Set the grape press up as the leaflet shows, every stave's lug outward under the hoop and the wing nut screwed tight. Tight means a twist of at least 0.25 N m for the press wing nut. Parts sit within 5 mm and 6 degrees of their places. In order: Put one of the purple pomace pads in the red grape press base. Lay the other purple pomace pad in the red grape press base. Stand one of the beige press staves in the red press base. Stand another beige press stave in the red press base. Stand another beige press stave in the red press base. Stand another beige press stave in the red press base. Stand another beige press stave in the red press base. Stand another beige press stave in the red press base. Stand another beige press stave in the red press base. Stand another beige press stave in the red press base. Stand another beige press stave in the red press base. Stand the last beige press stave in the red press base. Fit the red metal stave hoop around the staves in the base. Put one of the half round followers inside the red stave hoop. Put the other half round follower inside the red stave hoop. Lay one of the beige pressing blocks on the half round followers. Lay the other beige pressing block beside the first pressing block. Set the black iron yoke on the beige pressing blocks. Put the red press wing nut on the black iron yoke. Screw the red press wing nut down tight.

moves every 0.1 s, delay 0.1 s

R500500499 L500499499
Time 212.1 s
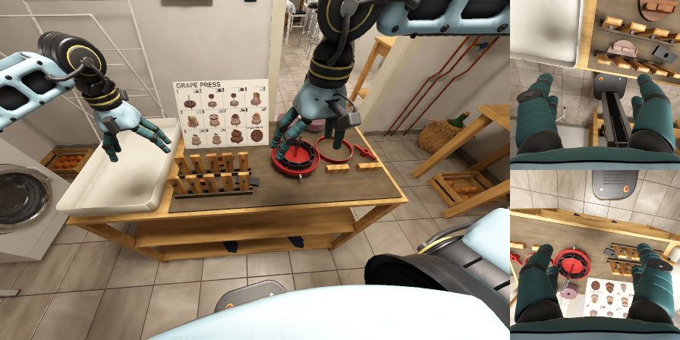C552 R522561320500600500403500475112t519434631i519566631m481566631r481434631e590504285 L416581336500600500597500525112t519566631i519434631m481434631r481566631e385537267

B504500505
B514499517
B526499533
B537499547
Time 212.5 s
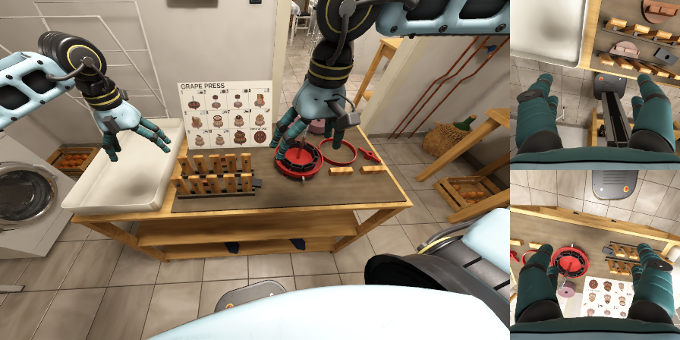C551 R522561321500600500403500475112t519434631i519566631m481566631r481434631e590504284 L416580337500600500597500525112t519566631i519434631m481434631r481566631e385537270

L498503504 B543500555
B544500556
R499499498 B540499550
B531499540
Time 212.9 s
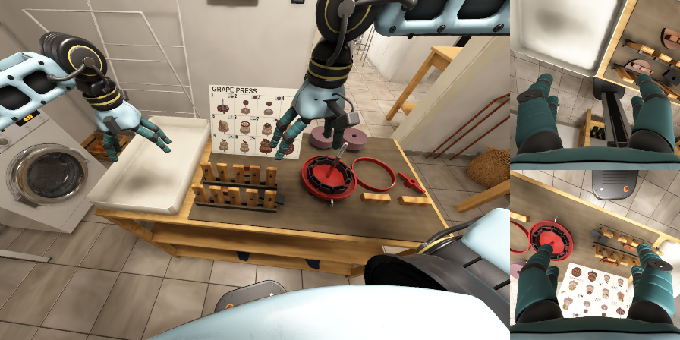C552 R522562320500600499403500475112t519434631i519566631m481566631r481434631e591504284 L416582336500600499597500525112t519566631i519434631m481434631r481566631e385537265

B519499525
hold
hold
hold
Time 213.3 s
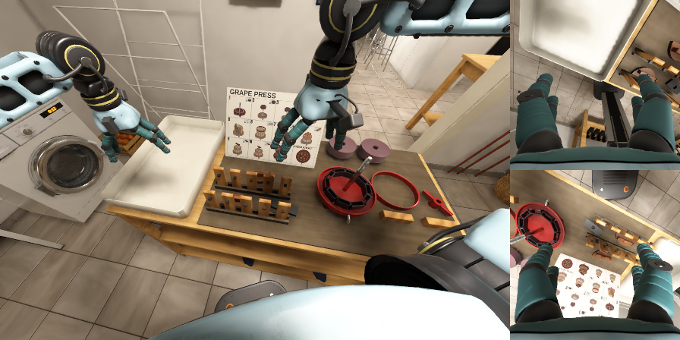C552 R522561320500600500403500475112t519434631i519566631m481566631r481434631e591504284 L416581335500600500597500525112t519566631i519434631m481434631r481566631e385537266

hold
hold
hold
hold
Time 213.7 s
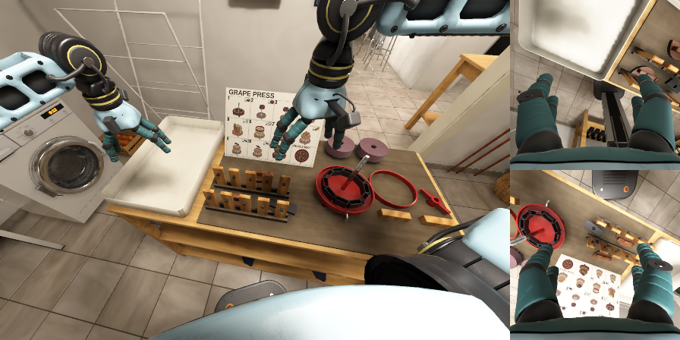C552 R522562321500600500403500475112t519434631i519566631m481566631r481434631e590504285 L416581336500600499597500525112t519566631i519434631m481434631r481566631e385537267

hold
R501499497
Rt500496498i500504498m500504498r500496498
Rt500488494i500513494m500513494r500487494
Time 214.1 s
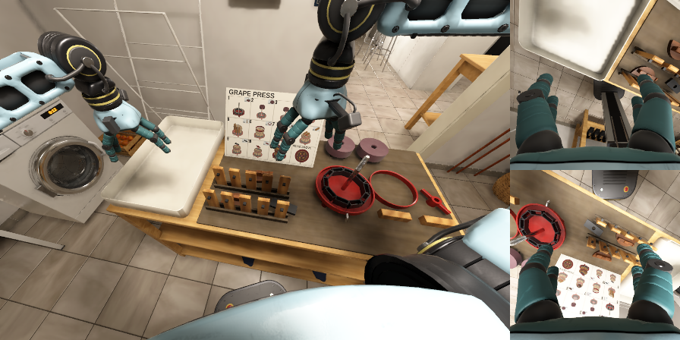C552 R522561321500600500403500475112t519432630i519567630m481567630r481433630e590504285 L416581336500600500597500525112t519566631i519434631m481434631r481566631e385537267

Rt500478487i500522487m500522487r500478487
Rt500476484i500524484m500524484r500476484 L500500499
Rt500482487i500519486m500519486r500481486
Ri500511491m500511491r500489491
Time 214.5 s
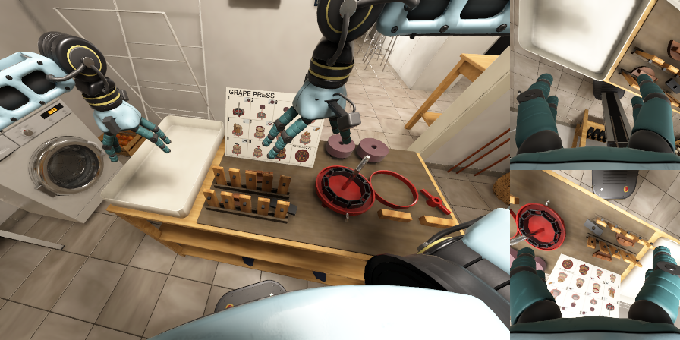C552 R522562320500600500403500475112t519408616i519590617m481590617r481410617e590504285 L416581336500600500597500525112t519566631i519434631m481434631r481566631e385537267

Rt500497497
hold
hold
R502499500
R506496504501502500500
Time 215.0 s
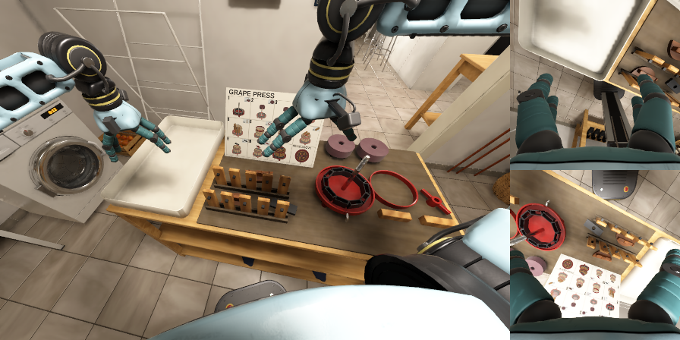C552 R522562321500600500403500475112t519406613i519594613m481594613r481406613e590504285 L416581336500600500597500525112t519566631i519434631m481434631r481566631e385537267

R513492510503505501500
R523487518505508502500e511502488
R534482524507511503500e516503482
R545478529508514504500e520505477
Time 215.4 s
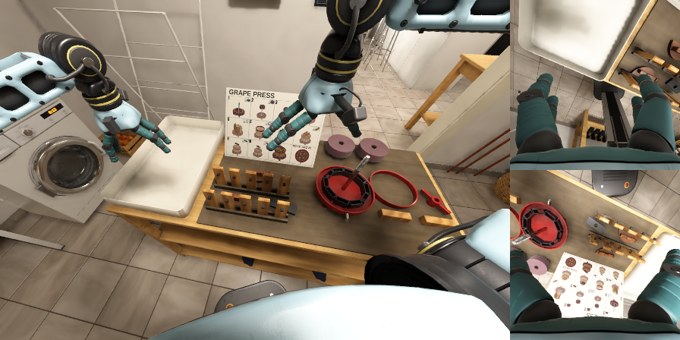C552 R528558326498600504402499483112t519406613i519594613m481594613r481406613e594505282 L416581336500600500597500525112t519566631i519434631m481434631r481566631e385537267

R557475531509517505500e524510474
R568474531509520506500e527515471
R577476529508521507500e529521470
R585482525507522509500e529527472
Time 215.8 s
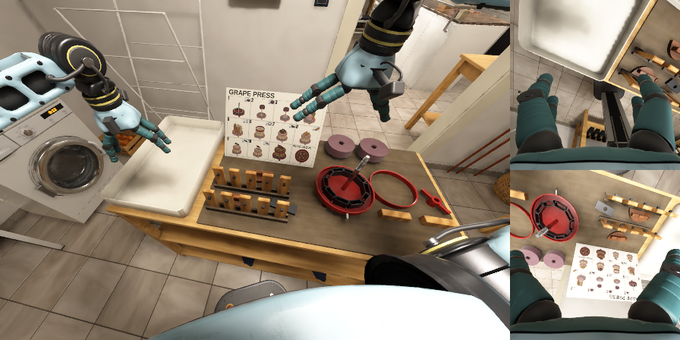C552 R545551336493599513400493500112t519406613i519595613m481595613r481405613e603510273 L416581336500600500597500525112t519566631i519434631m481434631r481566631e385537267

R589490521506522510500e529534474
R588501516504520511500e527540479
R583513513501518511500e523544486
R574526511498515511500e519547495
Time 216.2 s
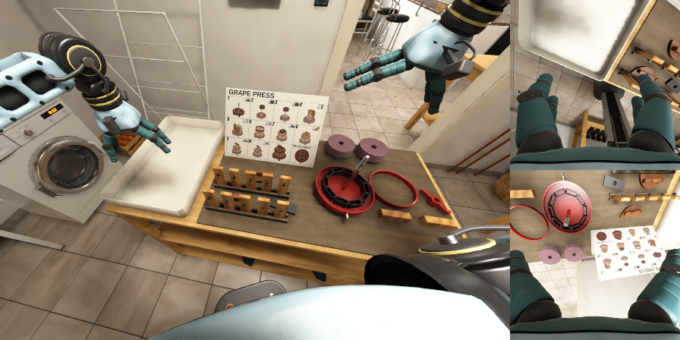C552 R577548344482596522406477525112t519406613i519595613m481595613r481405613e613524265 L416581336500600500597500525112t519566631i519434631m481434631r481566631e385537267

R561536512496511510500e514548504
R546543514494507509500e509549513
R529547516493502506500e504546523
R514546519492499504500e498539532
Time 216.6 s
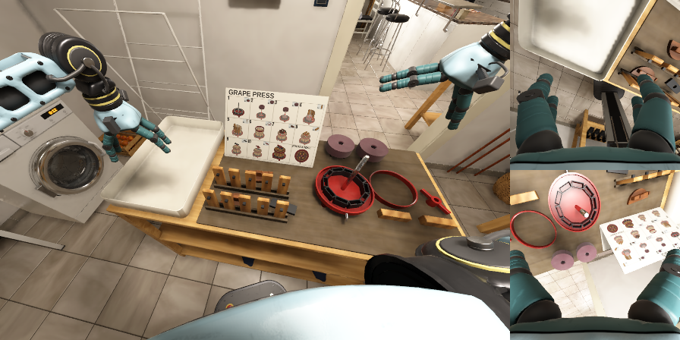C552 R593559348472594520412467535112t519406613i519595613m481595613r481405613e616539267 L416581336500600500597500525112t519566631i519434631m481434631r481566631e384537267

R502541522492495500500e491532538
R494533524492493497500e487523541 Le502500501
R489524525493492494500e484513542 Le501500500
R487514524494491491500e481503540 Le501501501
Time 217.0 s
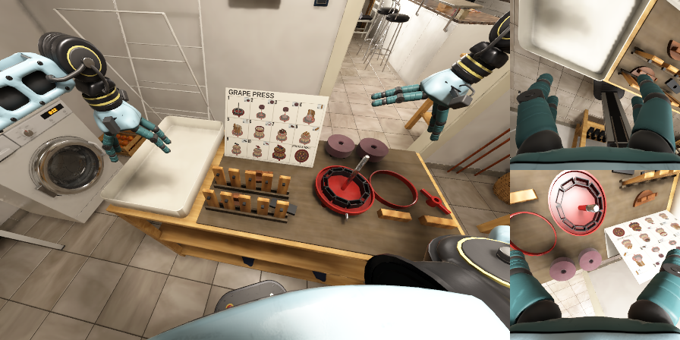C552 R595573355470595510411468533112t519406613i519595613m481595613r481405613e613548279 L416581336500600500597500525112t519566631i519434631m481434631r481566631e384537267

R488504522495491488500e480494537 Le501501501
R490495520497492486500e480488532
R493489517498494486500e481484529
R497484515499495486500e482482524
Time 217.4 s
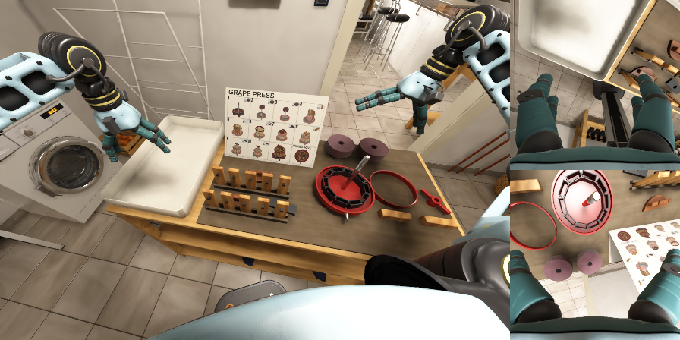C552 R592575362481598501405481525112t519406613i519595613m481595613r481405613e607545290 L416581336500600500597500525112t519566631i519434631m481434631r481566631e384537267

R500482511499497487500e484481519
R502482508500498488500e487483514
R502484505501499490500e490486511
R502488503501499493500e493490506
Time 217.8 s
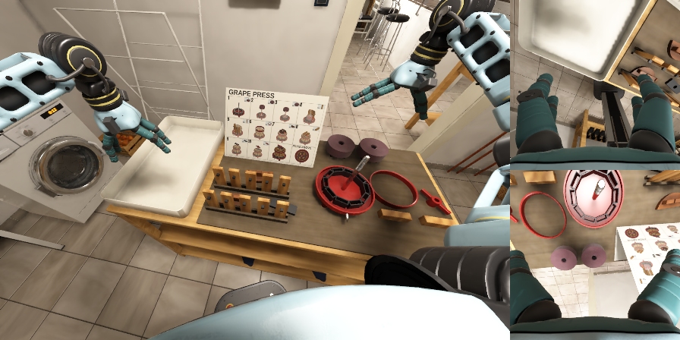C552 R592569367496600500402496522112t519406613i519595613m481595613r481405613e603540295 L416581336500600500597500525112t519566631i519434631m481434631r481566631e385537267

hold
R500496500500500498500
hold
hold
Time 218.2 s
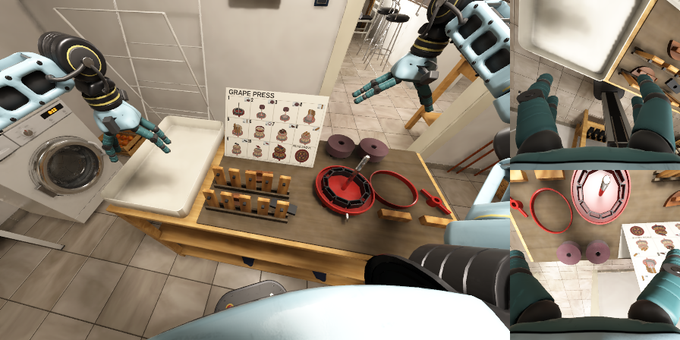C552 R593567368500600500402500521112t519406613i519595613m481595613r481405613e602538296 L416581336500600500597500525112t519566631i519434631m481434631r481566631e385537267

hold
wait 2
R499499497
R498499496
hold
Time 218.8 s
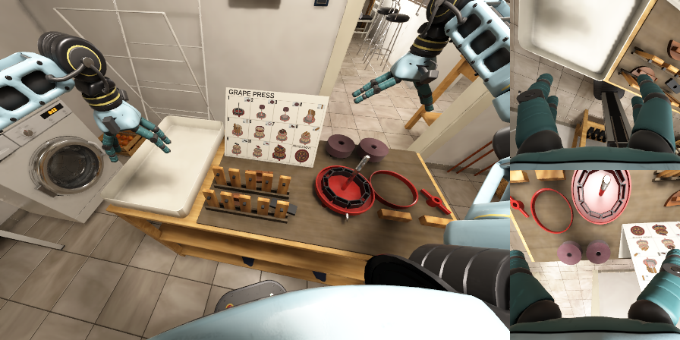C552 R593567367500600500402500521112t519406613i519595613m481595613r481405613e602538296 L416581336500600500597500525112t519566631i519434631m481434631r481566631e385537267

hold
hold
hold
R506508503503500499500t500512508i500488508m500488508r500512508
R513520507505500499500t500513509i500486509m500486509r500514509
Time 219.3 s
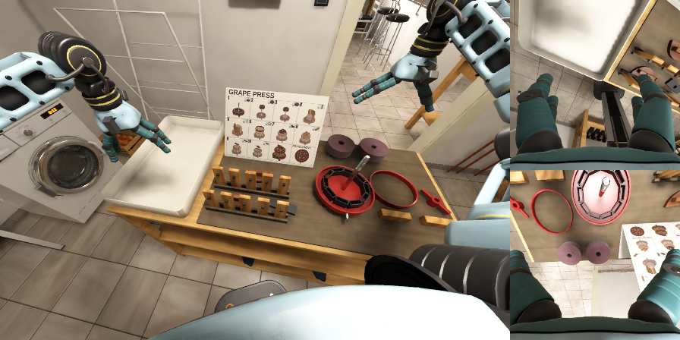C552 R593568367500600500402500521112t519408615i519593614m481593614r481407614e603539295 L416581336500600500597500525112t519566631i519434631m481434631r481566631e385537267

R524536514509500498500t500513508i500487508m500487508r500513508
R533548519512500497500t500510506i500489507m500489507r500511507
R540559523515500497500t500506503i500490505m500490505r500510505
R544565526517500496500t500504503i500496503m500496503r500504503
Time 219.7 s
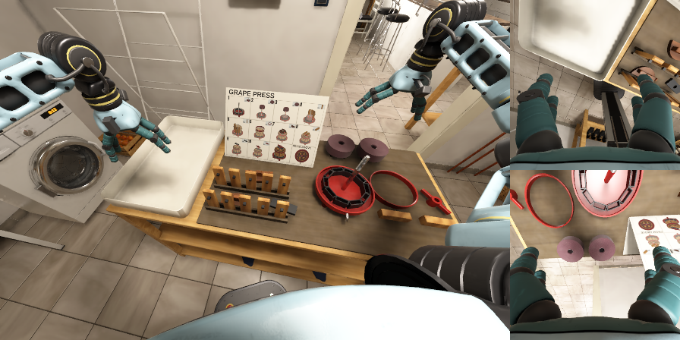C552 R600579373502600509402500521112t519422623i519579623m481579623r481421623e606543292 L416581336500600500597500525112t519566631i519434631m481434631r481566631e385537267

R546568527518500496500t500507503i500488505m500488505r500512505
R546568527518500496500t500518507i500472509m500472509r500528509
R546569527518500496500t500504502i500495503m500495503r500505503
R545568527518500496500t500509504i500485505m500485505r500515505
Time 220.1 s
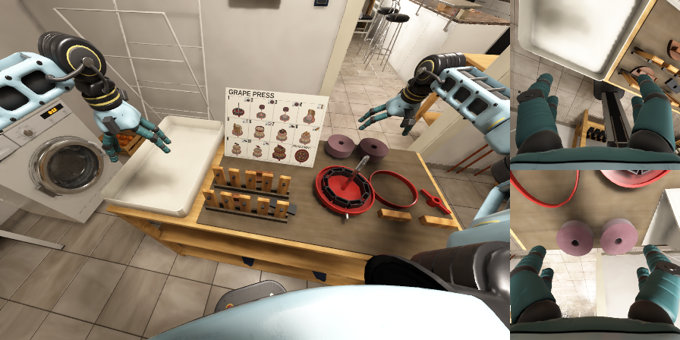C552 R617605384506595529402499521108t519435630i519560631m481560631r481440631e607549291 L416581336500600500597500525112t519566631i519434631m481434631r481566631e384537267

R541563523516500496500t500493499i500512497m500512497r500488497
R534556518514500496500t500491497i500513495m500513495r500487495
R523543511510501497500i500515494m500515494r500485494
R513530506
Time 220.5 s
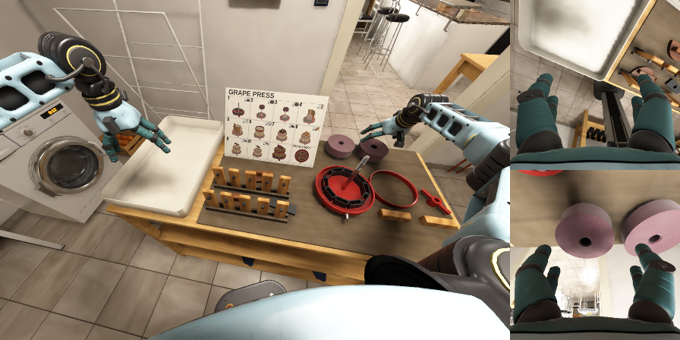C552 R628623391508590542402499520112t519428628i519570629m481570629r481431629e603556295 L416581336500600500597500525112t519566631i519434631m481434631r481566631e384537267

R505516502504501498500
R502507500t500500499
R500502499501500499500t500500499
hold
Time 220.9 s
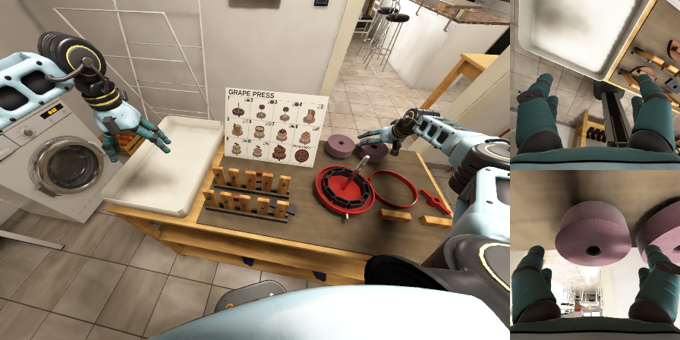C552 R631629392510588546402500521112t519425626i519575626m481575626r481425626e602559297 L416581336500600500597500525112t519566631i519434631m481434631r481566631e384537267

hold
hold
R499510497i500499501m500499501r500501501
R500520495t500504502i500492504m500492504r500508504
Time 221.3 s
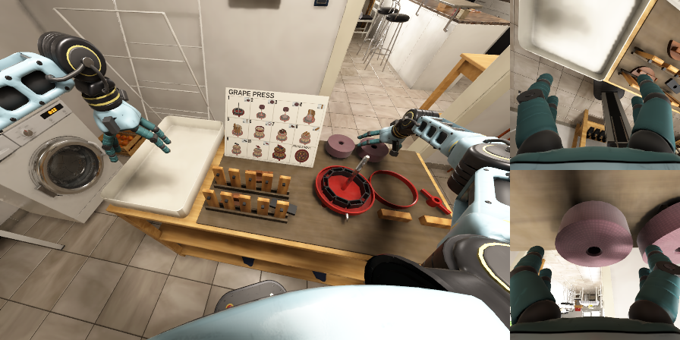C552 R631630392510588546402500521112t519425625i519575626m481575626r481425626e601559297 L416581336500600500597500525112t519566631i519434631m481434631r481566631e384537267

R500525495t500502501i500498501m500498501r500501501
R500522497t500506503i500490504m500490504r500510504
R499514498t500502502i500496502m500496502r500504502
R499507498t500509504i500490503m500490503r500511503
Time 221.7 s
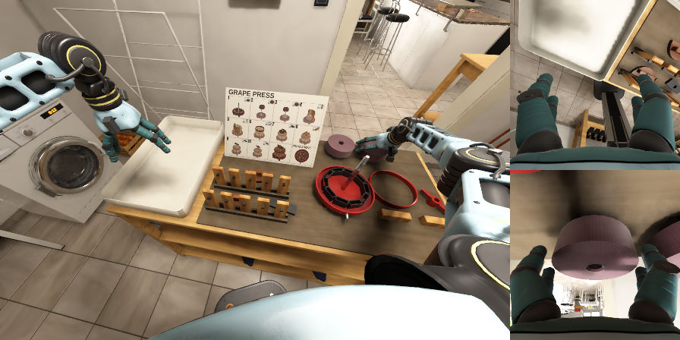C552 R631637391510588546402500521112t519429628i519568629m481568629r481432629e599563299 L416581336500600500597500525112t519566631i519434631m481434631r481566631e384537267

Rt500509503i500491502m500495502r500498499
Rt500510502m500496502r500497499
Rt500505502i500484504m500481505r500520506
Rt500516504i500465504m500459505r500544507
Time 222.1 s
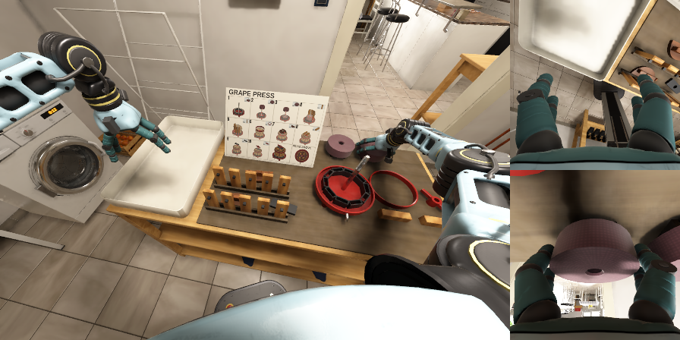C552 R631638392510588546402500521106t519437631i519560631m481566630r481431629e599564299 L416581336500600500597500525112t519566631i519434631m481434631r481566631e385537267

Rt500530505i500445498m500439500r500563501
R500498498t500532504i500445497m500440499r500564500
R500488497m500441498
R498475495500499500500t499530503i500448496m500442498r500562500
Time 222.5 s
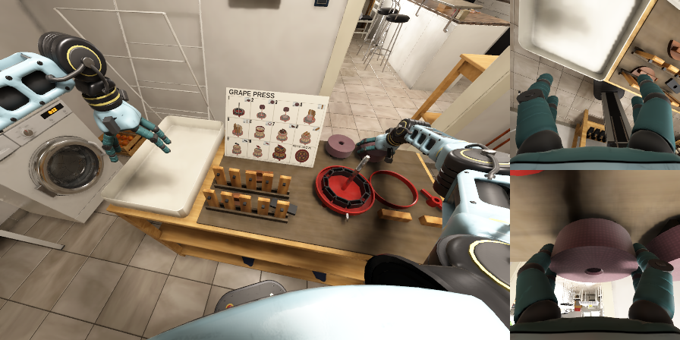C552 R631637391510588546402500521103t519439631i519557632m481563631r481432629e599563298 L416581336500600499597500525112t519566631i519434631m481434631r481566631e385537267

R490457487500495500500m500443498r500561500
R480444476500490500500i500449497m500444499
R469438464500485500500t499528503i500450497r500560501
R463439457501482500500i500451498m500445500r500559501
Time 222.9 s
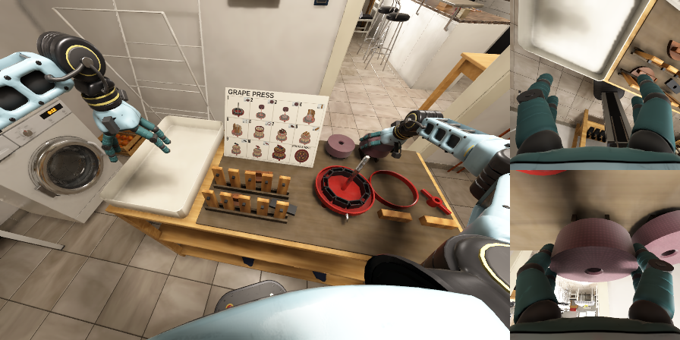C552 R626622386506588546401500513102t519439631i519558632m481563631r481432629e609554286 L416581336500600499597500525112t519566631i519434631m481434631r481566631e384537266

R459442454500480501500t499527504m500446500r500558502
R458444453500479501500t499526504i500453499m500447501r500557502
R458444453500478501500m500448501r500556502e514493454
R458444453500478501500i500454499m500449501e510497458
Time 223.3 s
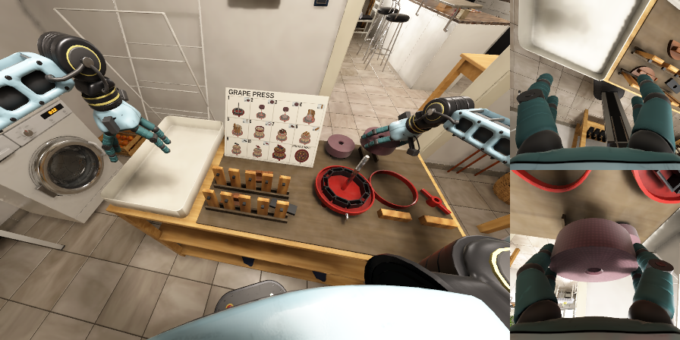C552 R612604371496588547400501490103t519439631i519558632m481563631r481432629e617549268 L416581336500600499597500525112t519566631i519434631m481434631r481566631e384537267

R458444453500478501500e508499463
R457445452500478501500e504501468
R455450450499477500500e503502471
R454458448499476500500e501504473
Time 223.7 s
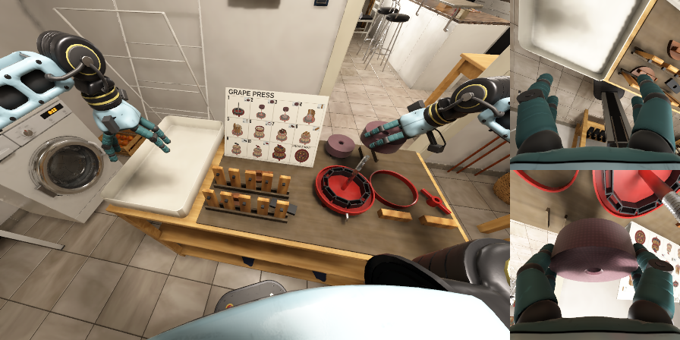C552 R599587356485588545406501467103t519439631i519558632m481563631r481432629e619549256 L416581336500600499597500525112t519566631i519434631m481434631r481566631e384537267

R454472449499477500500
R458487453500478501500
R469501465500484501500
R480508478499489501500
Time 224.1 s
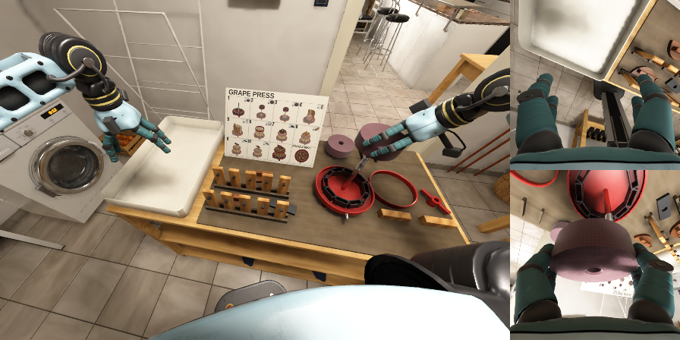C552 R585581341475588540416501445103t519439631i519558632m481564631r481432629e619550247 L416581336500600499597500525112t519566631i519434631m481434631r481566631e385537267

R490509489
hold
R498501497
hold
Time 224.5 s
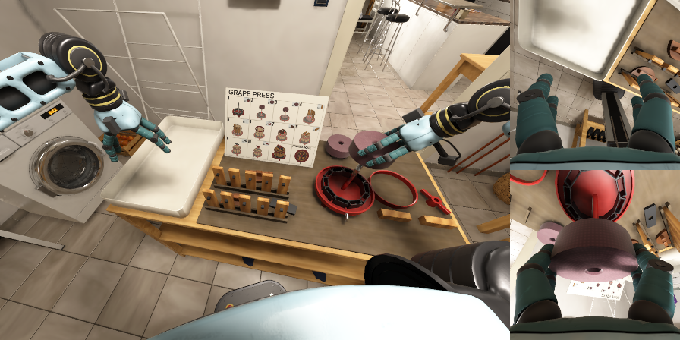C552 R583584339473589538419500441103t519439631i519558632m481563631r481432629e619550245 L416581336500600499597500525112t519566631i519434631m481434631r481566631e384537267

hold
hold
hold
hold
R498505497501502501500
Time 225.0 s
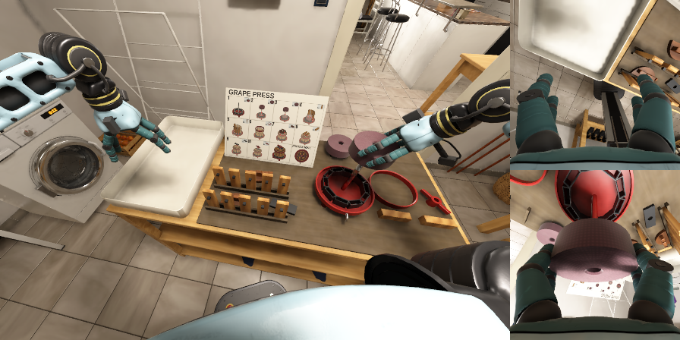C552 R583584339472589538419500441103t519439631i519558632m481563631r481432629e619550246 L416581336500600500597500525112t519566631i519434631m481434631r481566631e384537267

R497512496502504501500
R497519496
R498523497
R499531498e499502497
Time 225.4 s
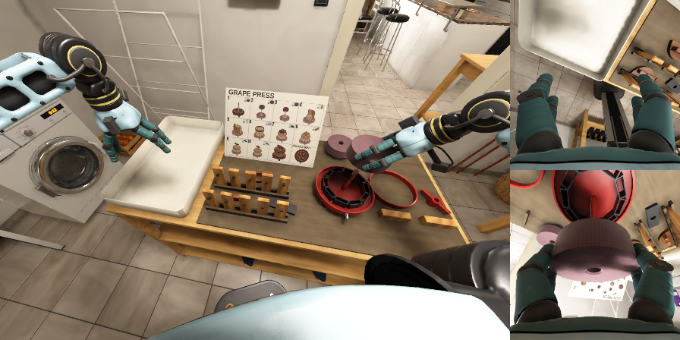C552 R582591338473588540417500444103t519439631i519558632m481563631r481432629e618550243 L416581336500600500597500525112t519566631i519434631m481434631r481566631e385537267

R500539498e499502498
R500545498e499502499
R500548497e500499502
R499550497e500498506
